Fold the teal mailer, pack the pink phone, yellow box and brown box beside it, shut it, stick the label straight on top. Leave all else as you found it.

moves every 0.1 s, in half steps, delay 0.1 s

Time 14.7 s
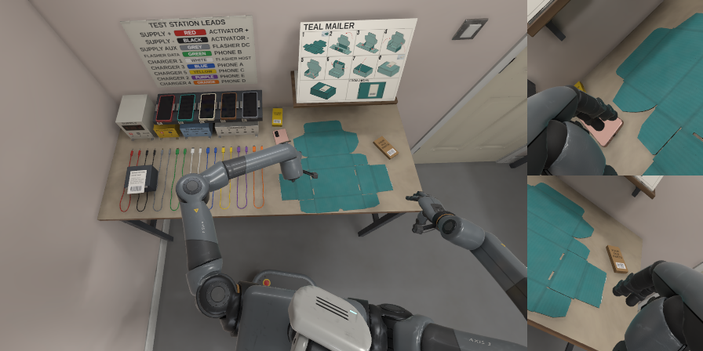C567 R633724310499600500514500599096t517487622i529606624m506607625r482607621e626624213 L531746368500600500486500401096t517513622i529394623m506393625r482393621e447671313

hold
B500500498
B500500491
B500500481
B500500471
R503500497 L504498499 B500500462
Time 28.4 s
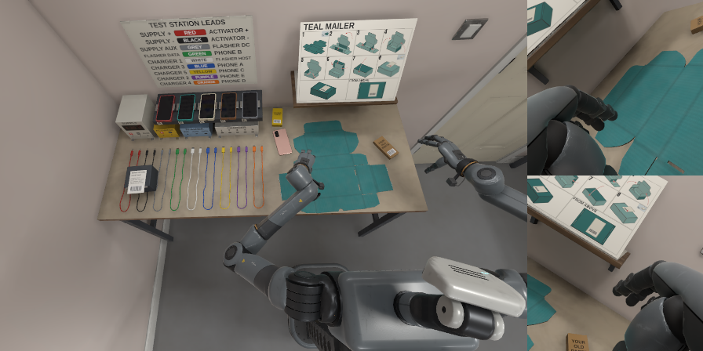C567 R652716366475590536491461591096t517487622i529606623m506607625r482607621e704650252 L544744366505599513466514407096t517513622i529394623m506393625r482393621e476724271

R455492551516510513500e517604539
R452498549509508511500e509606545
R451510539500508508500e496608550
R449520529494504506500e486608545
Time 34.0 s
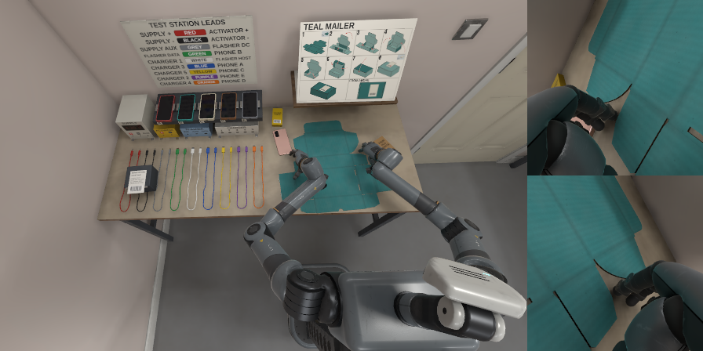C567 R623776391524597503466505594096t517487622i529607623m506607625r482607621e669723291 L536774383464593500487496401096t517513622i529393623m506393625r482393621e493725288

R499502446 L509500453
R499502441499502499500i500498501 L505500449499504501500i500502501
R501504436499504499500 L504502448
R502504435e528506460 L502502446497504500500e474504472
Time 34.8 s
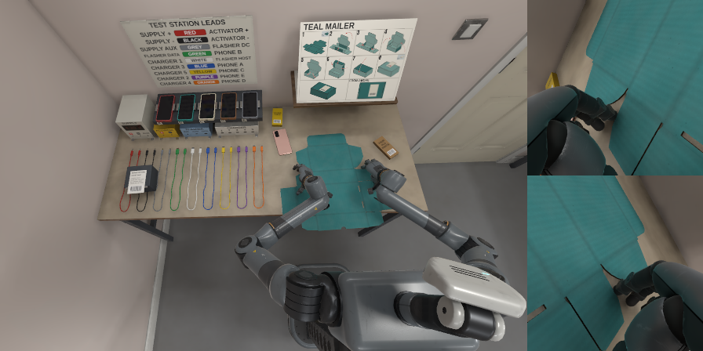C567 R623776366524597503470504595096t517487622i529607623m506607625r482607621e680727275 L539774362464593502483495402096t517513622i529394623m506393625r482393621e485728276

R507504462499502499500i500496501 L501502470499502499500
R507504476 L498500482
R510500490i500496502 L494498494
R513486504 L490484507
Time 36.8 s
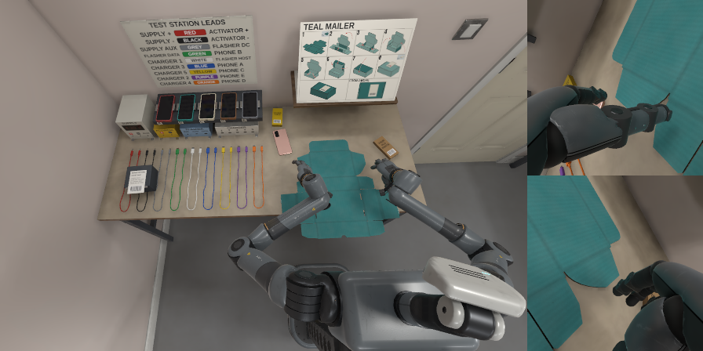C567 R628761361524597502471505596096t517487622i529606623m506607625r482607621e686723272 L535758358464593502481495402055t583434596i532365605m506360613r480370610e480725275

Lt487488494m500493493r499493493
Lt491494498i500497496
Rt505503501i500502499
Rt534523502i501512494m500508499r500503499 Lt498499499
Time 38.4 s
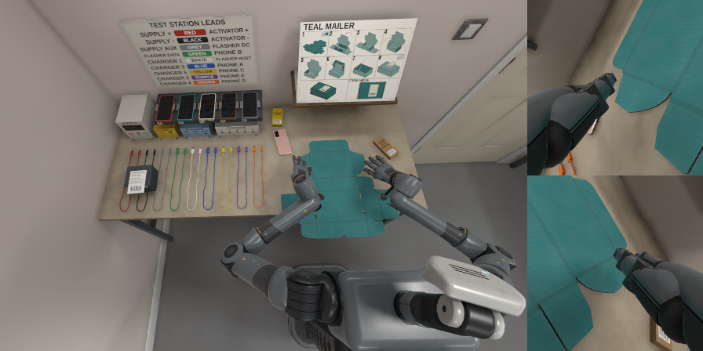C567 R625762357518598506465501594028t558603574i533643596m506653602r478644597e688723267 L531761360474596510471502404027t558397574i533361601m506347602r478356597e473722268

R476514462506480514500e519490460 L466526517515524473500
R476516462506478517500e521486459 L468528522515524473500
R474516458506476517500m500500501e519488457 L469528523515524473500
R470516454504474516500e517488460 L469528523514526474500
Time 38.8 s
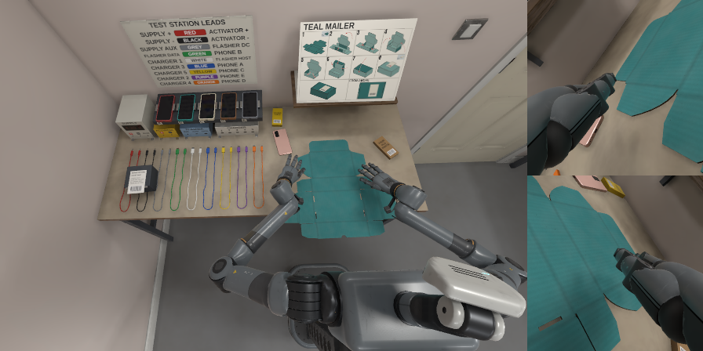C567 R619764348506599513451492587028t558603574i533643596m506653601r478644597e692722258 L525766364496597523457520412027t558397574i533361601m506347602r478356597e466718257

R471514452504472516500e518482464 L472526523512524476500
R474516455504472516500 L475522526510522479500
R474518455504472516500m500500499 L482520524507522484500
R476518456503472514500 L488516524506518489500
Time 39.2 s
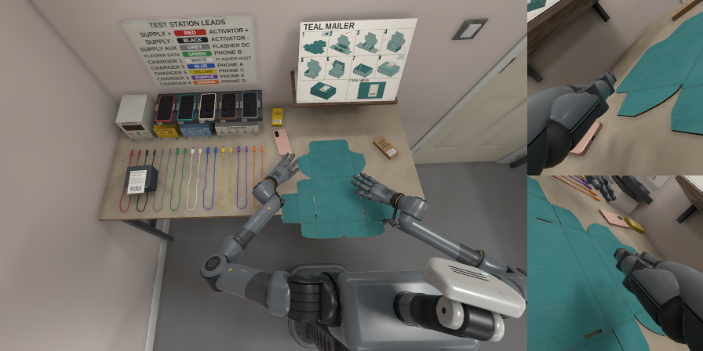C567 R612767338491598517436482574028t558603574i533643596m506653602r478644597e696718250 L521772369518593531446536424027t558397574i533361601m506347602r478356597e461708261

R480516461503474511500m500500499 L492514520503514494500
R481516462503474511500 L479508516501512499500e512414579
R483518463503472511500 L472504517500510500500e518432565
R483522466503466511500 L475504517500510500500e520458548
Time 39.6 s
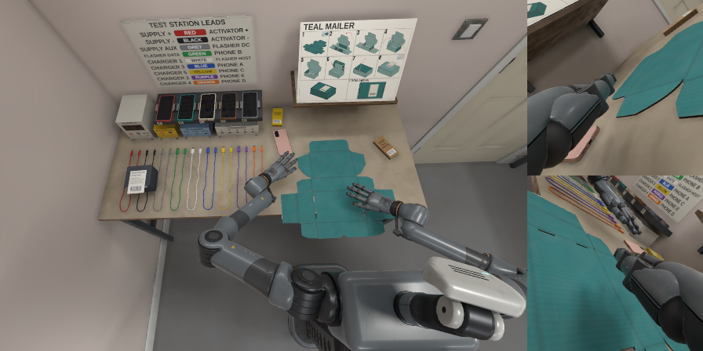C567 R607771329479596517424473559028t558603574i533643596m506653601r478644597e700712249 L518775374527591531440541432027t558397574i533361601m506347602r478356597e461689278

R483526469503464511500 L489510514499512501500e522484541
R487528473503466511500 L490510516499512501500
R490524479503472508500 L494508511500508500500
R493516485503480506500 L494506509500506500500
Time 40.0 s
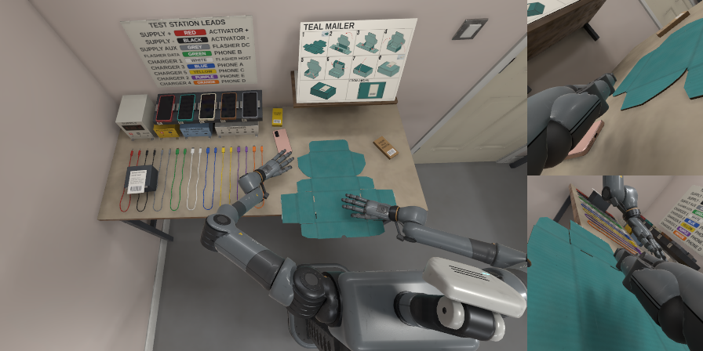C567 R602776322467594512414465537028t558603574i533643596m506653601r478644597e703699261 L514776377529591529434541437027t558397574i533361601m506347602r478356597e466684287

R491514486501484504500 L496506504
R491514486500486503500 L494504506500504500500
R488518480500482503500 L496508507500506500500
R483528466501476504500 L494510511500508500500i500497496
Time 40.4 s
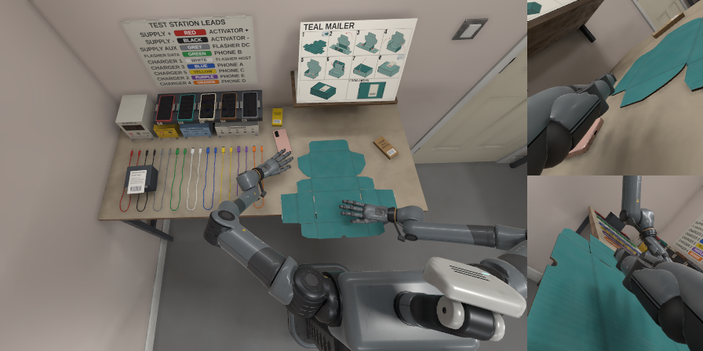C567 R600780318462592510411461524028t558603574i533643596m506653601r478644597e701688277 L513777379530591527432541439027t558397574i533361601m506347602r478356597e468684289

R478536451501478504500 L493518513500512500500
R478538439500486503500 L492526511500514500500
R481536439 L496532507500514500500
R485534449 L500534506499512501500
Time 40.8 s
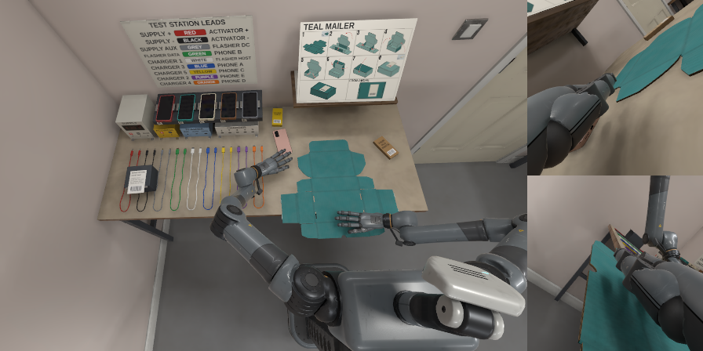C567 R596787309459591505410458510028t558603574i533643596m506653601r478644597e697689285 L511781381533591525427541445027t558397574i533360601m506347602r478356597e472688294

R491536466e497536486 L509528506500510500500
R497540486 L518514507500506500500
R499542499 L528506505500504500500
R501540504m500499502r500499501 L540502505500504500500
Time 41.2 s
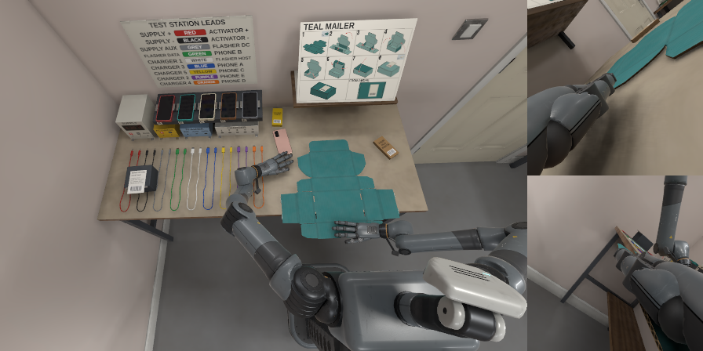C567 R594794301458591505410457510028t558603574i533643596m506653600r478645596e696697282 L513787382534591522423541450027t558397574i533360600m506347602r478356597e478694298

R501532504m500500501 L548500502
R501522504r500498502 L554500502
R501508501 L559500502
R499490499r500497503 L566500501e511496511
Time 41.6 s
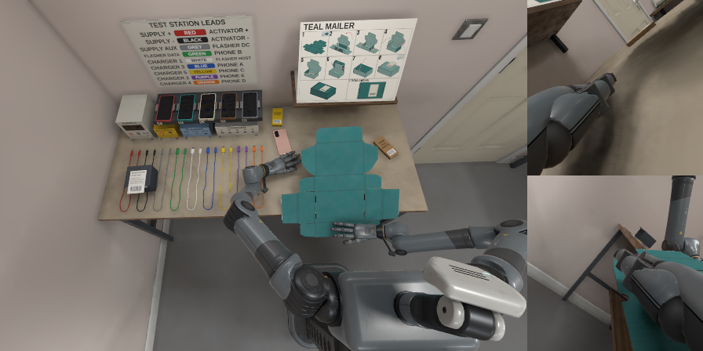C567 R594801302458590505410457510028t558603574i533643596m506653601r478646595e694701284 L523787383535591521422541452027t558397574i533360600m506347602r478356597e480694300

R500476497 L569500498
R500464497 L565500497
R501454504500502497500r500498502 L549500498
R503442514499508493500 L524500498
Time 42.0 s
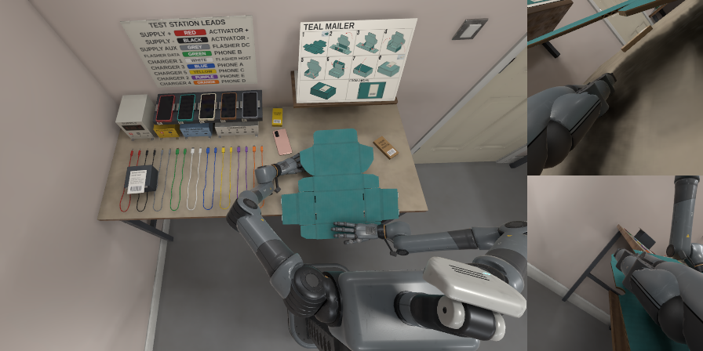C567 R594796301458591505410458510028t558603574i533643596m506653602r478643597e696698282 L537787383535591521422541452027t558397574i533360600m506347602r478356597e482694302

R504442521497512492500r500501500 L506498500
R509450528497514489500r500502498 L499498499
R513462538497518486500 Li500497496
R516468549497522483500 Li500496495
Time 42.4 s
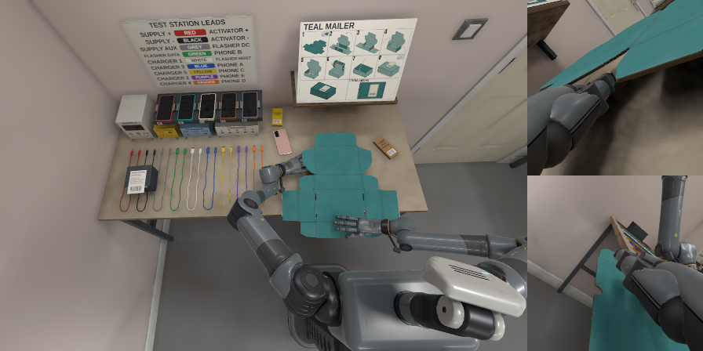C567 R595785306464593506408464517028t558603574i533643596m506653602r478644598e702699268 L540787383535591521422541452027t558397574i533360600m506347602r478356597e483694302

R515470559496524482500
R512492556496522484500 Li501496494
R507520541497518489500 Li500496494
R502536524499510493500 Li500497494
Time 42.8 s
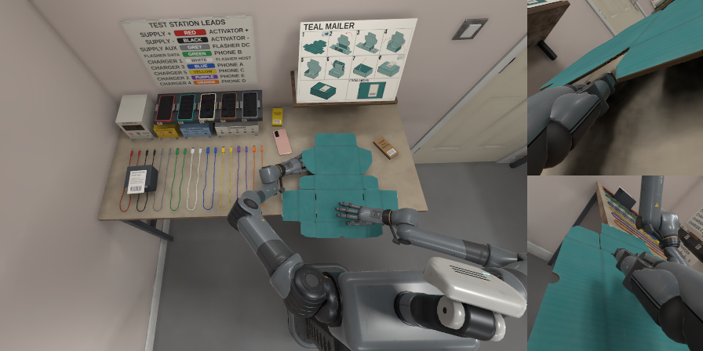C567 R599780317478597507409476534028t558603574i533643596m506653602r478644597e701708259 L540787383535591521422541452028t558397574i533359599m506347602r478356597e483695302

R500540511 Li500497494
R500538506 Li500497494
R501538501m500501499r500499502 Li501496493
R500532500r500499502 Li501496492
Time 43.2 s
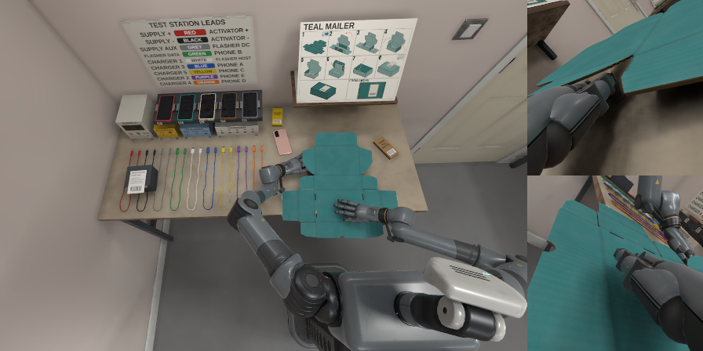C567 R599787321480598508410478538030t558603574i533643596m506655599r478646595e697713259 L540787383535591521422541452028t558397574i533357597m506347602r478356597e483695302

R500524500m500497503 Li501496491
Ri500499502m500496505r501495506 Li501496491
Ri500497504m500495507r501494508 Li500501498
Ri500498503m500494507r501493508 Li500500499
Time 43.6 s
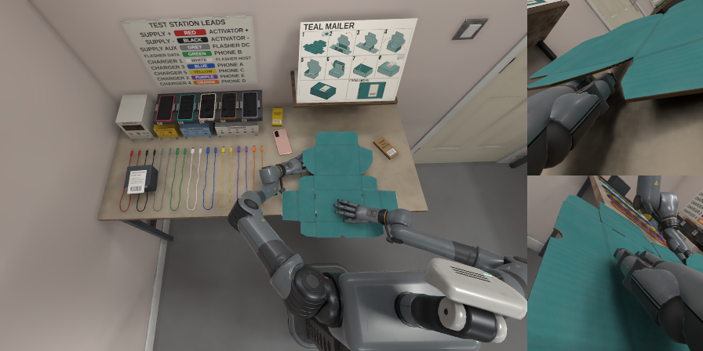C567 R599790321477597511411475537032t558603574i534645593m506658595r478648592e697714258 L540787383535591522422541452030t558397574i534354589m506347602r478356597e483695302

Ri499496505m500492509r501492509 Li500500501
Ri499496506m500491510r501492509 L504482510494508497500i500499500
Rm500493508 L512454523487520493500i500500502
Rr501493508 L519438527483528492500
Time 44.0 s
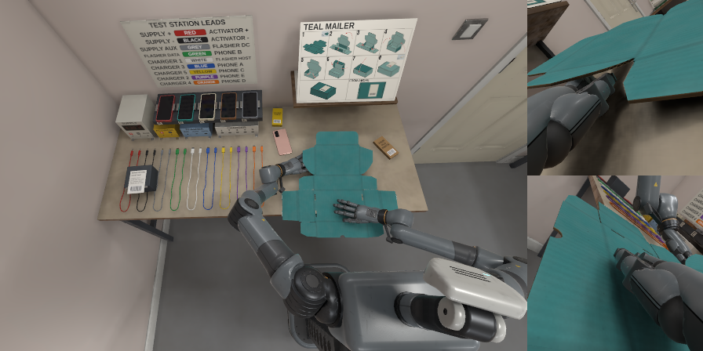C567 R598789321477597511411474537031t558603574i534644595m506656597r478647594e697714258 L541786383536591519422541453030t558397574i534354590m506347602r478356597e484694303

Ri499495505m500493508r501492509 L521444518483528492500i500501502
Ri499495506 L523466500489522494500t499499499i500501503
Ri499495505m500492509 L524488479494514497500i500502504e500498503
Ri499496504m500492509r501491510 L526502459497510500500i500503504
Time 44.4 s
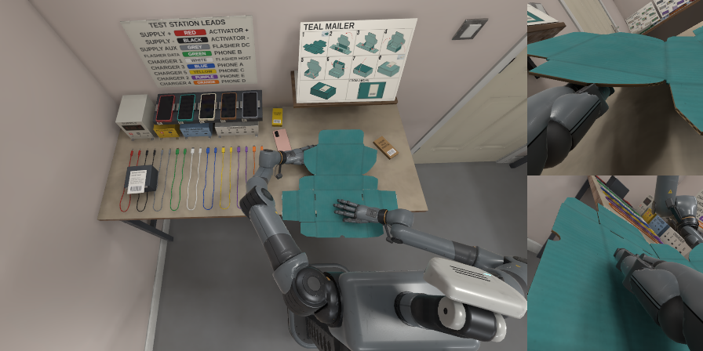C567 R598789321476596511411473537030t558603574i533644596m506656597r478646595e697714258 L545776386543590503416541464029t557397574i534355592m506347602r478356597e494690310

Ri499493507m500491510 L528504440499508501500t501500500
Ri500496503m500491510 L529496436500510500500
R507520496493502487500i500497502m500490510 L528486440500512500500t503501500
R507522496i500498501m500491510 L525484443500514500500t505502500
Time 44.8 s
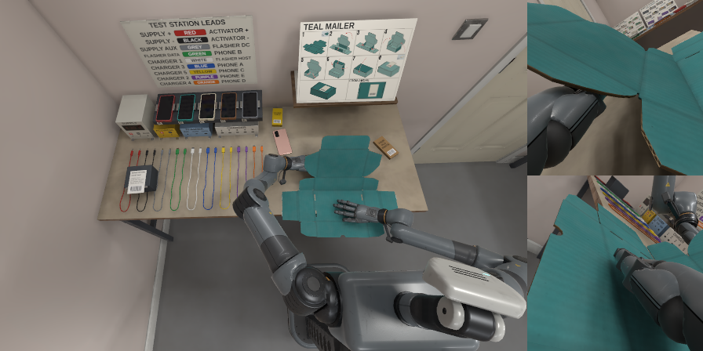C567 R598789321476596511411473537028t558603574i533642598m506653601r478643599e697714259 L551775374543590499414540470027t554395574i533358596m506347602r478356597e488686308

Ri500498501 L522488443500514500500t506502500
Ri500498500r501495505 L516494440500510500500
L511500438500506500500t505502500
Ri500498500m500491509r501496504 L505510438500504500500e473488479
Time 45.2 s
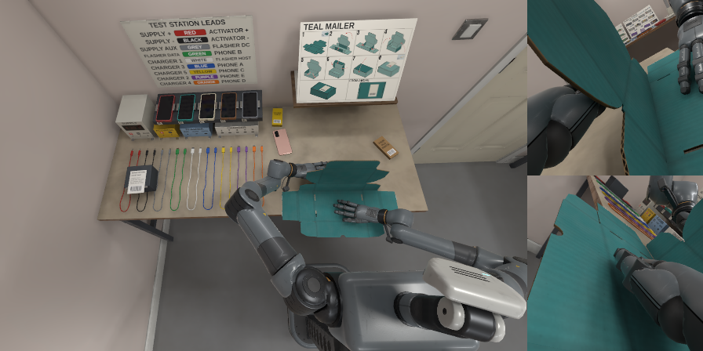C567 R598789321476596511411473537029t558603574i533643597m506653601r478643599e697715258 L556772362542590495411540478028t557396574i533358596m506347602r478356597e483681305

Ri500497501 L501518439
L501526445
Rm500490511 L500532455
Rm500489511 L500532466
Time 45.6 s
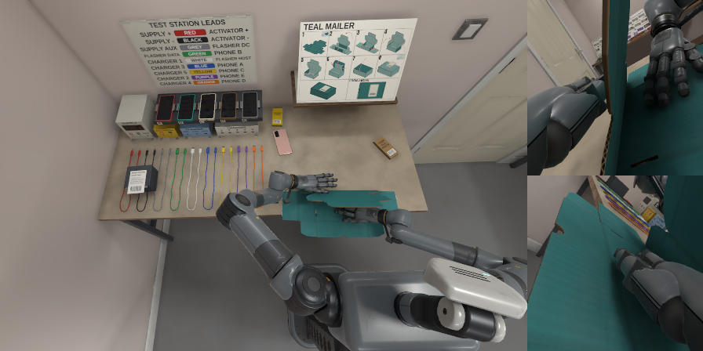C567 R598789321477597512411474538029t558603574i533642595m506654600r478644597e697715258 L556775348542590494411540479028t558397574i533358596m506347602r478356597e477680300

Ri500498503 L498526476
Rr501496505 L500518486
Ri500498504m500488512 L499512493501502501500
L500510497
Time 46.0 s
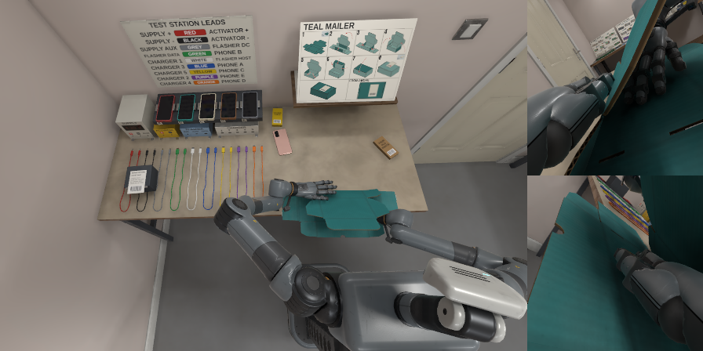C567 R598789321477597512411474538029t558603574i533642595m506654600r478644597e697715258 L556779343543590494411541478027t556396574i533358596m506347602r478356597e475683298

hold
Ri499497504r501495505
Rm500487513 Lt507503500
Ri499496504r501495504
R507516496i499496505m500487513r500496503 L500494517
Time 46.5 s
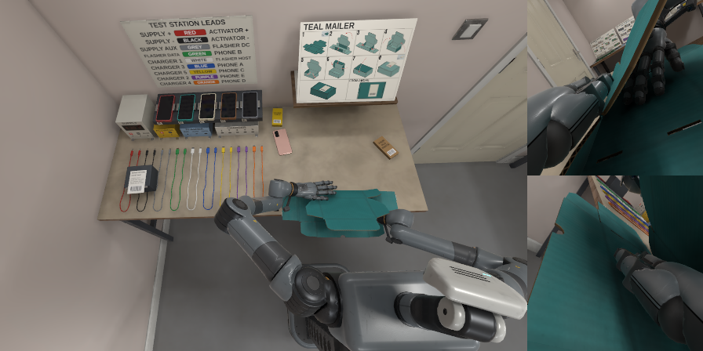C567 R598789321476596512411474538029t558603574i533643596m506654600r478644598e697715258 L556779343543590493411541478027t555396574i533358596m506347602r478356597e475683298

R510510496m500487513 L500472545t506503501
R513506493m500487513 L501460571t506503501
R513502493i500498503r500498503 L501464585t502501500
R513500493494502492500 L495482588501496501500t501500500
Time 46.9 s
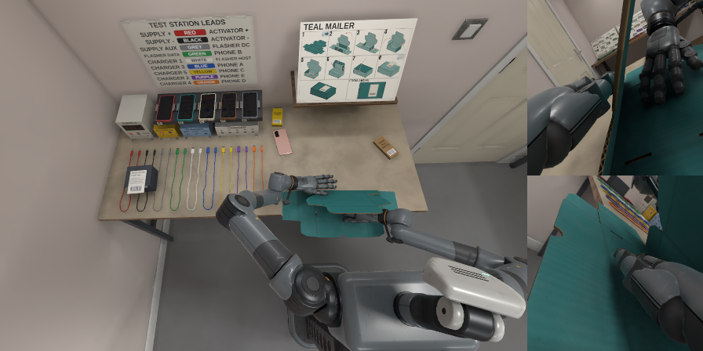C567 R599788321478597511411475538027t558603574i533642598m506652602r478642599e697714258 L556775351543590494411541479030t561398574i533358596m506347602r478356597e478680301

R513496493 L484502591501488501500t498499500e538516527
R511494494i500500499m500490509r500502498 L470514574501484499500e526522514
R508492494i500502497r500503497 L457516550501482499500t497498500
R508490494497502497500m500492507r500503497 L441514526501486501500
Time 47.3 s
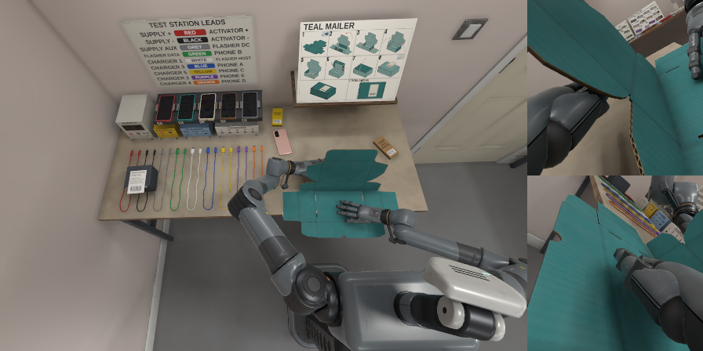C567 R601786320480597509411478539025t558603574i533640600m506648606r478641600e699712257 L553774369543590496413540473029t560398574i533358596m506347602r478356597e486683307

R508488494m500493506 L424510515501488501500
R507488493m500499501 L411508508501490501500t501500500
R506488494m500502498 L401508507500492500500t499499500
R506486497m500506495 L398506504500492500500t499500500
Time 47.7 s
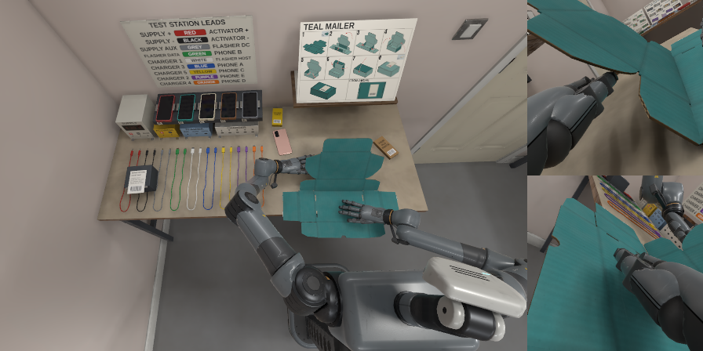C567 R603784319481598509411479540023t558603574i533642597m506642612r478644597e700710256 L537776373542591501415540465029t560397574i533358596m506347602r478356597e482685304

R506484497500502500500m500508492 L397504502500492500500t501500500
R506484494m500507493 L405500499500492500500t498499500
R506486494m500505495 L414498494500490500500t499499500i500500501
R506488497 L428482474500488500500i500499500
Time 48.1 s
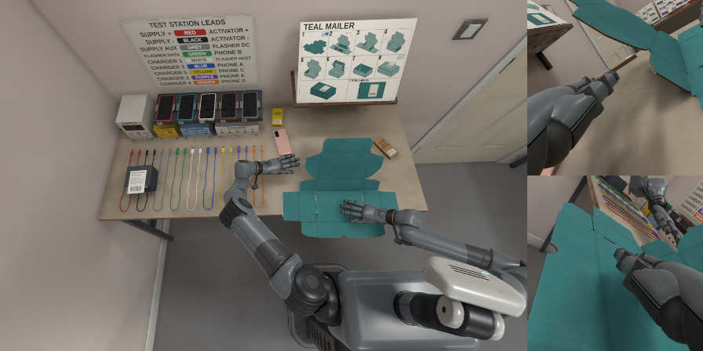C567 R604780318481598509411479541027t558603574i533642597m506651604r478644597e702707254 L515777374543590504418540460029t561398574i533358596m506347602r478356597e477688299

R506488497500502500500 L436458451499486501500
R504490496 L459456454500490500500i500500499
L483478475t499500500i500501500
hold
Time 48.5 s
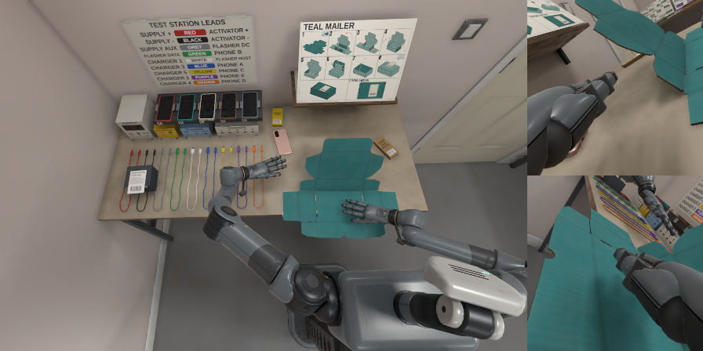C567 R605778317481598509412479542028t558603574i533642597m506653602r478644597e703705253 L502770366542590508421540453029t559397574i533357596m506347602r478356597e467679290

L503502503i500501500
Li500501500
Li500497496
R500494497 L499494499
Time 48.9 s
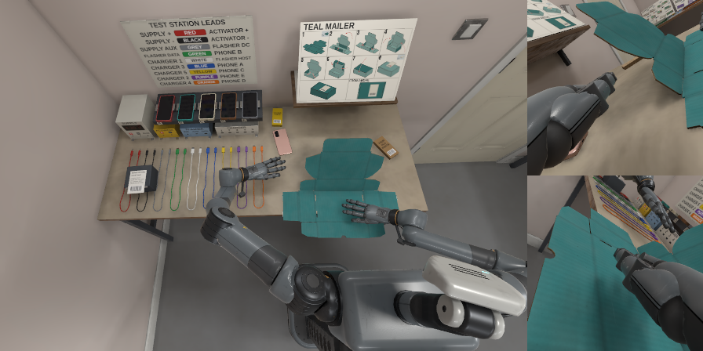C567 R605778317481598509412479542028t558603574i533642597m506653602r478644597e703705253 L502770366542590507421540453026t558397574i533362602m506347602r478356597e467679289

R500482500e501476507 L500482500e499484499
R501466501e501460507 L500468500e499466499
R501454501e501454501 L500454500e497456497
R500448497e503454500 L501448499i500501500e496452496
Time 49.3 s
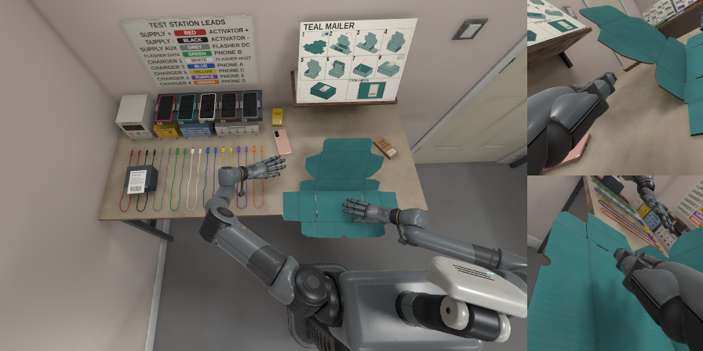C567 R605774317481598509412479542028t558603574i533642597m506653602r478644597e703700254 L502766366542590507421540453027t558397574i533360600m506347602r478356597e467675289

R500456497e501458501 L501456499i500497496e499458499
R500464500e499464501 L500464500e500464500
R501464501e499464501 L499464501e500462500
R500466500e500466500 L500466500e500464500
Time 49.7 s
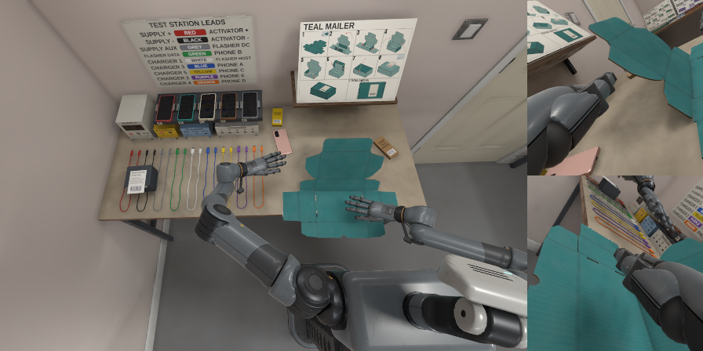C567 R605764317481598509412479542028t558603574i533642597m506653602r478644597e704691254 L502756366542590507421540453027t558397574i533361601m506347602r478356597e466666289

R500470500e499470499 L500470500e500468500
R500472500e497470500 L500472500i500501500e501470501
R500482500e497478500 L500484500i500497496e503478503
Re497490500
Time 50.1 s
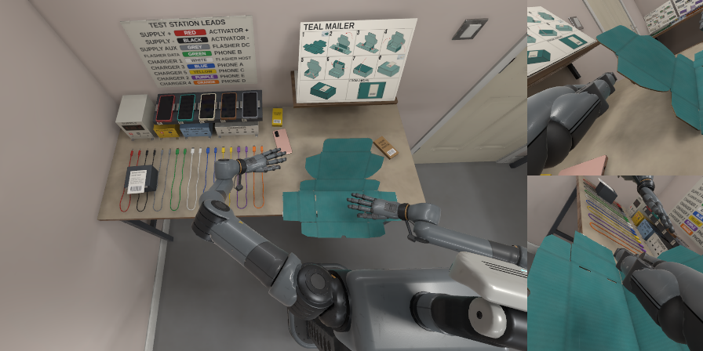C567 R606757317481598509412479542028t558603574i533642597m506653602r478644597e703684254 L502749366542590507421540453027t558397574i533361601m506347602r478356597e466659289

hold
hold
Li500501500
Li500497496
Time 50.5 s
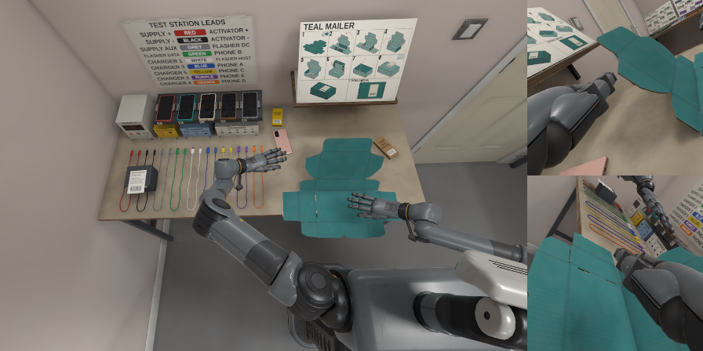C567 R605757317481598509412479542028t558603574i533642597m506653602r478644597e703683254 L502749366542590507421540453027t558397574i533360600m506347602r478356597e467658289

B494500500
L500498500 B480500500
B465500500
B457500500
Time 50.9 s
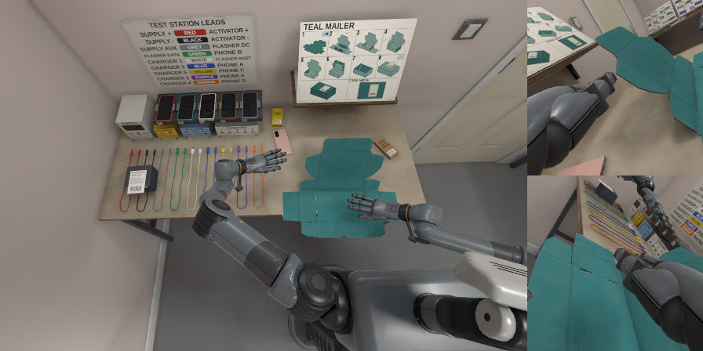C567 R605757315481598508412479542028t558603574i533642597m506653602r478644597e703683250 L502750364542590507421540453027t558397574i533360600m506347602r478356597e467658286

Li500501500 B457500501
B465500501
Li500497496 B479500500
R499506513
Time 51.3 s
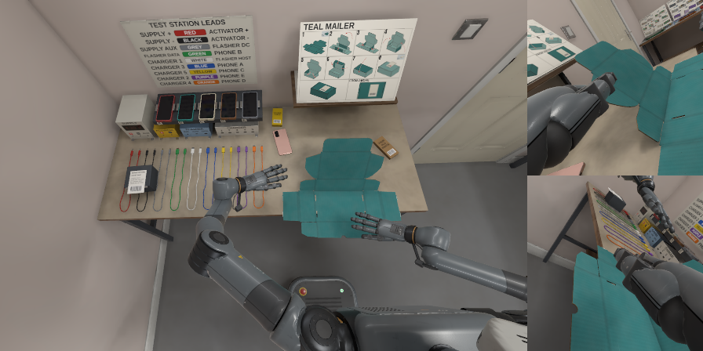C567 R606756295481598510412479542028t558603574i533642597m506653602r478644597e704682233 L502748343542590508421541453026t558397574i533362603m506347602r478356597e467658268

hold
hold
hold
hold
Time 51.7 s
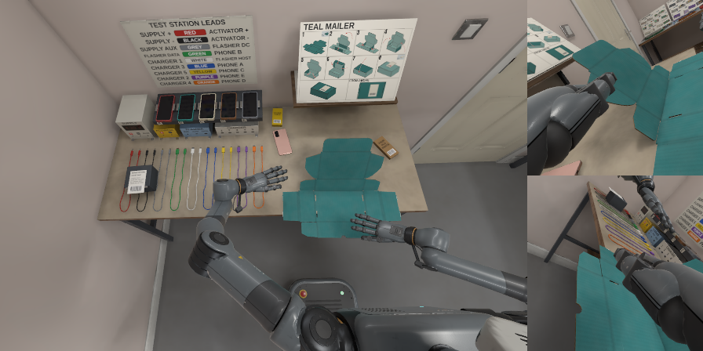C567 R606757295481598509412479542028t558603574i533642597m506653602r478644597e704683231 L502749344542590507421540453027t558397574i533360600m506347602r478356597e467658267

hold
Li500501500
Li500497496
hold
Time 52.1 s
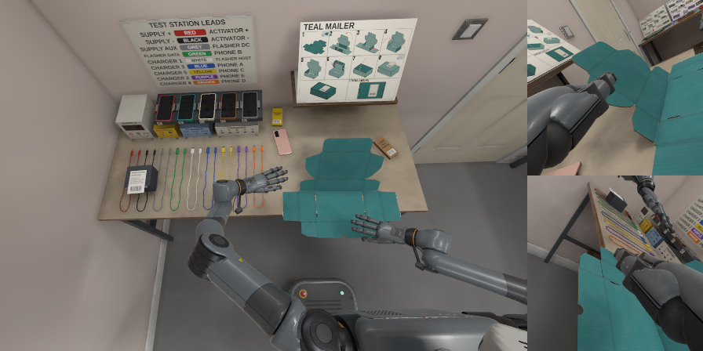C567 R606756294481598509412479542028t558603574i533642597m506653602r478644597e704683231 L502749343542590507421541453027t558397574i533361601m506347602r478356597e467658267

hold
Rt504498501i500498502m500499500
Rt520479513i499490511m500493507r500498502
Rt520450531i498482517m500482514r501488511
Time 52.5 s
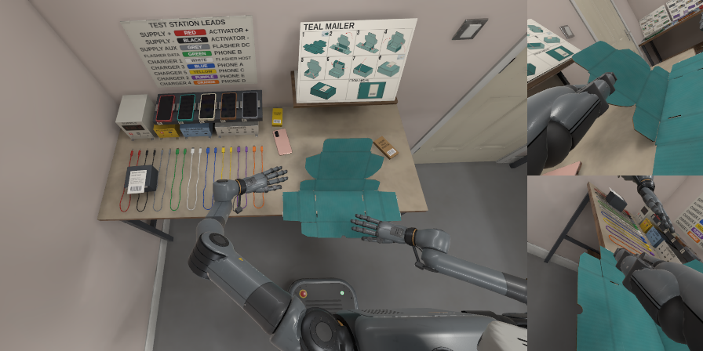C567 R606756294481598509412479542028t559603574i533642597m506653602r478644597e704683231 L502749343542590507421541453027t558397574i533360600m506347602r478356597e467658267

Rt496422544i497474520m500469518r502478517 Li500501500
Rt452410537i497474516m500468515r503476516 Li500497496
Rt446432519i498481510m500473508r502478512
Rt457464503r502484507
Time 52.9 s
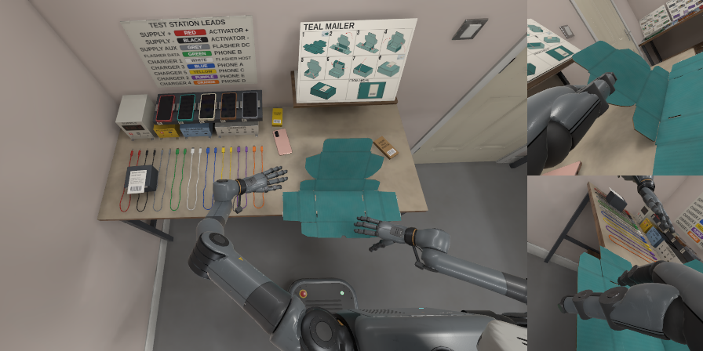C567 R606757295481598509412479542075t562528620i530616619m506622621r480623614e704683231 L502749343542590507421540453026t558397574i533362602m506347602r478356597e467658267

Rt481483497r501490504
Rt490492497
Li500501500
R493502524500496497500t497507501i499490501m500494500r501494500 L504508479501500504500i500497496
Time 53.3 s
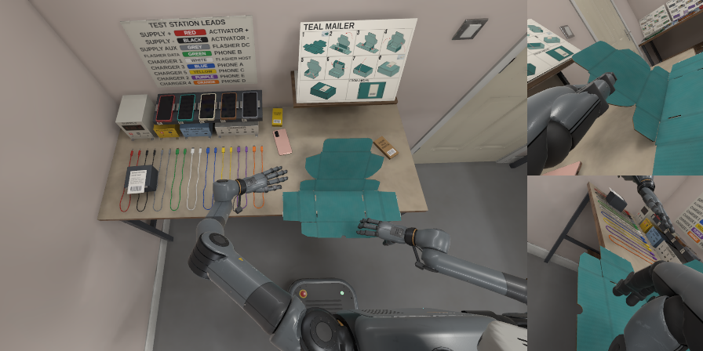C567 R606756295481598509412479542096t519489623i529606623m506607624r482608621e704683231 L502749343542590507421540453027t558397574i533360600m506347602r478356597e467658267

R481508568499492493500t499515502i499485501m500488500r501489500 L514520443504500510500
R471512601496488490500t500514502i499486501m500487500r501488500 L520528416506500511500
R469512609494486489500i499488500m500487500r501488500 L522530409507500513500
R469510609496486487500i499488500m500488500r501488500 L522532406506502514500i500501500
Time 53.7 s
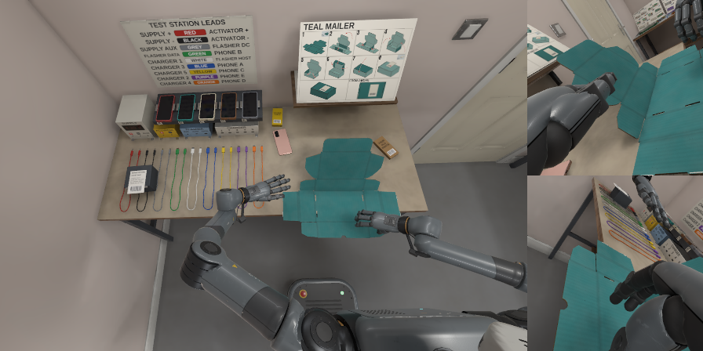C567 R602759307485599507409484537079t517499623i528592625m506596624r483597621e699685245 L505752333537592510419537454027t558397574i533360600m506347602r478356597e463655260

R468508606496486487500i499489499m500488500r501488500 L523530408506502514500
R474504581497488492500t500502498i499494500m500488500r501488500 L519522426504502510500i500497496
R486500540t500508499i500495500m500494500r501490500 L508510463
Rt500510499i500496500m500495500r500495500 L501502493501500501500
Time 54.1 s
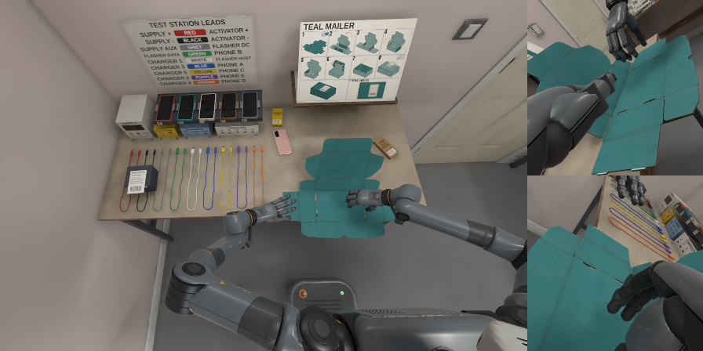C567 R596761328493600502404493527060t517504624i526579624m506581624r484582621e687686267 L509758314528595514416531456026t558397574i533363603m506347602r478356597e457652248

Rt500511500m500496500r500497500
Rt500504500i500497500m500497500
Rt501516498i499490499m500493499
Rt500503500i500501500m500499500 L500500500
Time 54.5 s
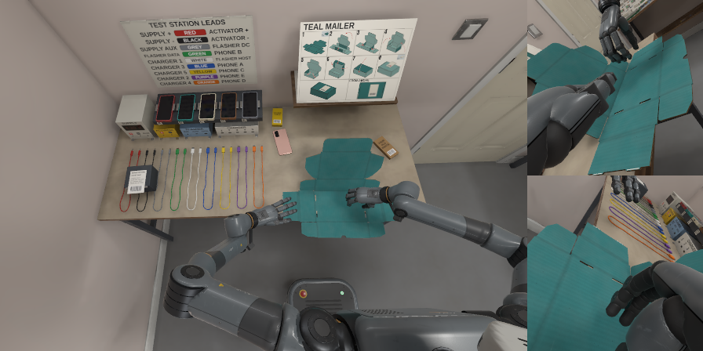C567 R596761329493600502404493527044t517515624i526575624m506575624r485576621e686686267 L509759314527595514415530456027t558397574i533360601m506347602r478356597e457652247

R500502503501498499500t500510499i500497500m500498500 L517502480500498500500
R499508507500494497500t499496501i500505501m500503501 L546504447499494501500e490490470
R497510511500492497500 L563504427497492503500
R499508513500494497500m500502500 L564506429497492503500
